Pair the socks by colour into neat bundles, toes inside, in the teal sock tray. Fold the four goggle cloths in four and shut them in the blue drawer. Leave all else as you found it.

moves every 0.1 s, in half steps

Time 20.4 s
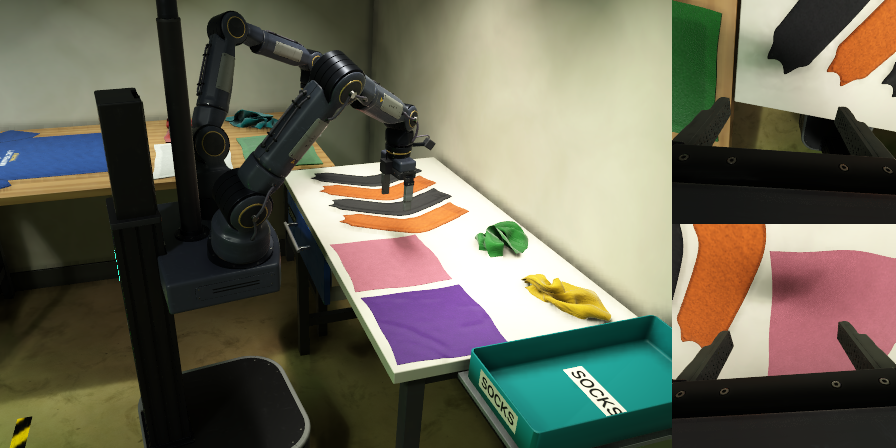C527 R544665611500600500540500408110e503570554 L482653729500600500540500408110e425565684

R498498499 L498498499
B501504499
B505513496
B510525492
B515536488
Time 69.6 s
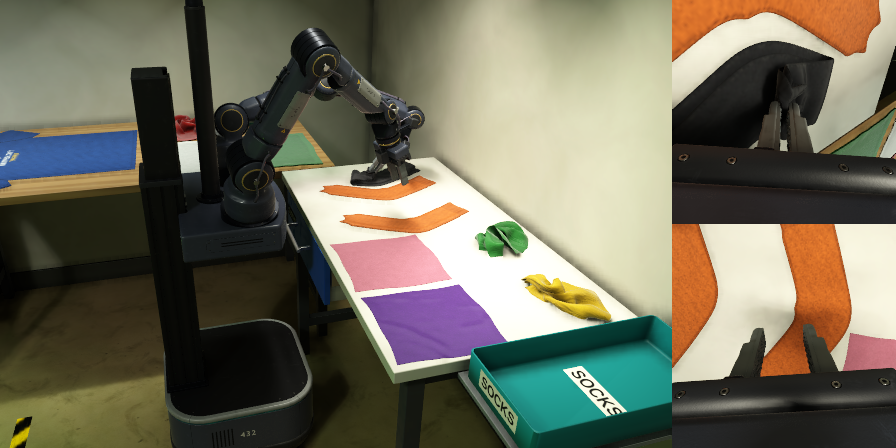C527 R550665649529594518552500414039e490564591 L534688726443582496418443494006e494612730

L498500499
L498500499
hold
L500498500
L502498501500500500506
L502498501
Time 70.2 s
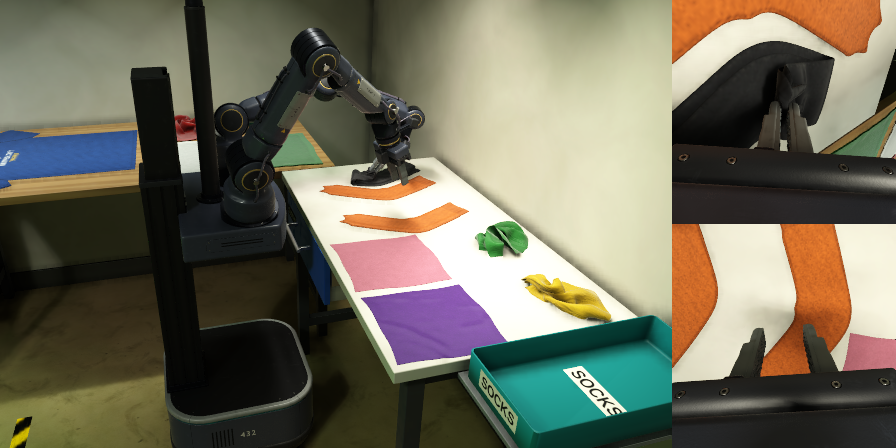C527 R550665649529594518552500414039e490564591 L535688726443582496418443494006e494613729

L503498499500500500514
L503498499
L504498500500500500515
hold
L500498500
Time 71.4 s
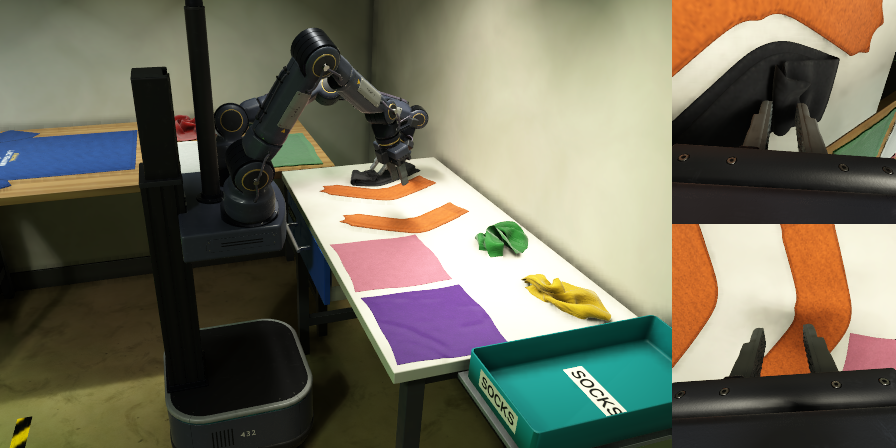C527 R550665649529594518552500414039e490564591 L538688727443582496418443494024e496616727

L521490502500500491504
L524488502501500489500
L524486502501498485506
L525482500502494479500
L525480500503488474500
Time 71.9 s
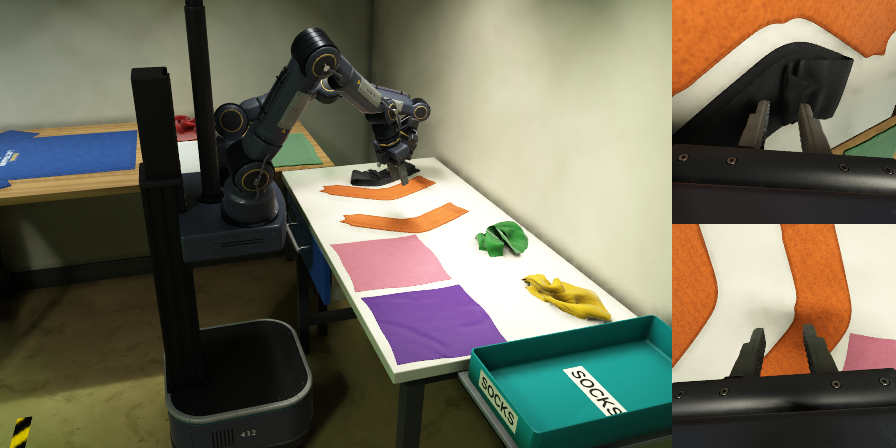C527 R551665649529594518552500414039e490564591 L545685727454589496411454491030e495613727

L524480502503484474500
L525482504504482475503
L525486509506480476500
L525490513506480476500
L526490519508478477500
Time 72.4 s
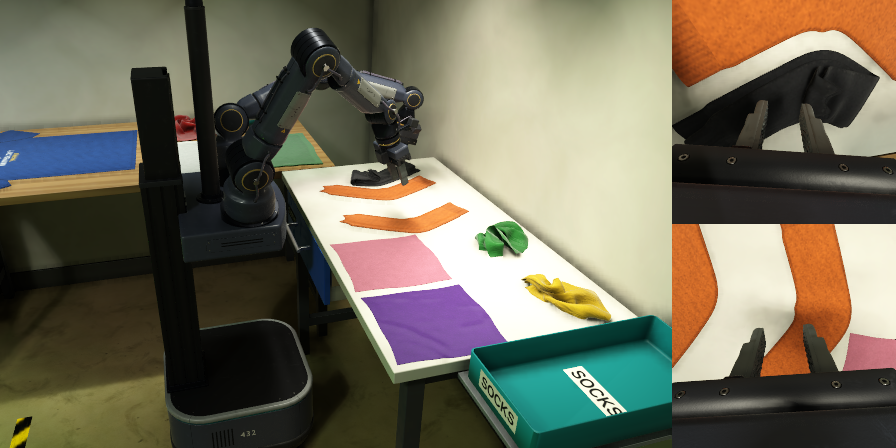C527 R550665649529594518552500414039e490564591 L552681729477597495406477474033e489603731

L525490525507476479500
L521494528508476481500
L521494532508474481503e489494517
L522494535508474481500
L521496536507476483500
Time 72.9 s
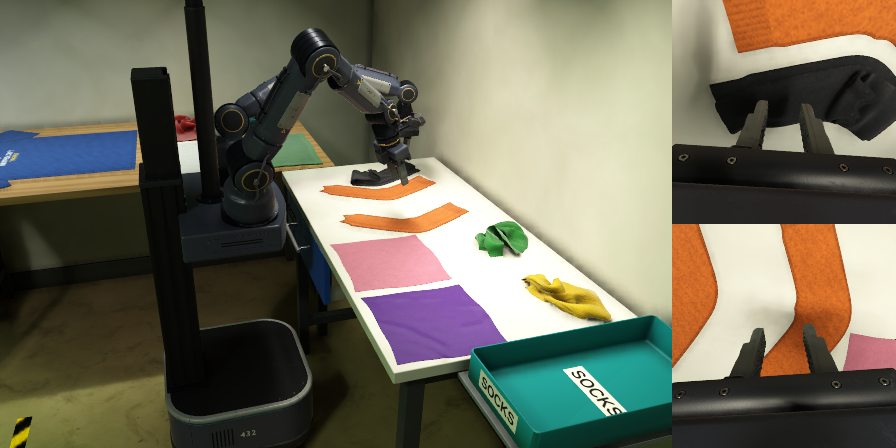C527 R550665649529594518552500414039e490564591 L559679737496600499413496451033e485599735

L515496531507480488500
L509498521504484493500
L503498511502492496500
L501498503501498498500
hold
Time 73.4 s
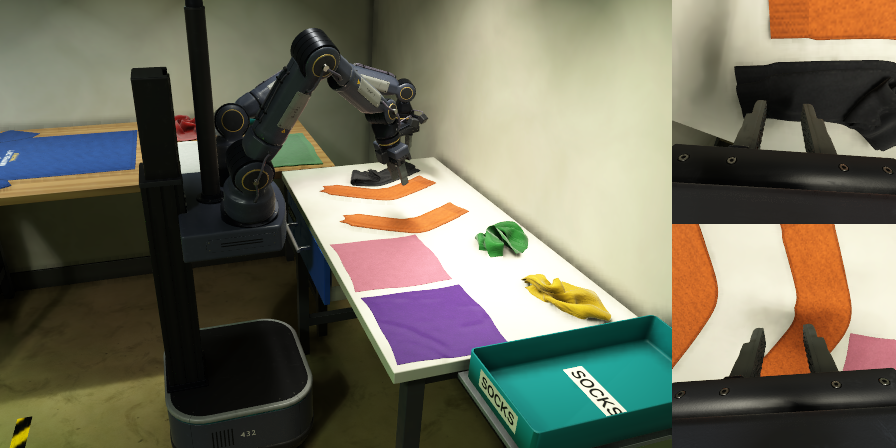C527 R550665649529594518552500414039e490564591 L562679742503600502420503441036e485598736

L498498499
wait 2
L502504508500496500500
L511510517499492502500
L517520527498490504500
L521528532496488503500
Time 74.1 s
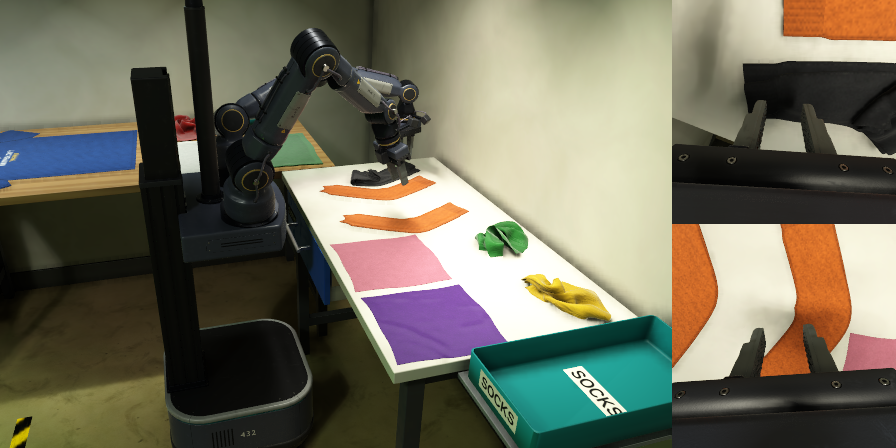C527 R550665649529594518552500414039e490564591 L564681746501600502422502437036e488604736

L518536530497488501500
L511540522499490502500
L506532510
L501526503
L498520499
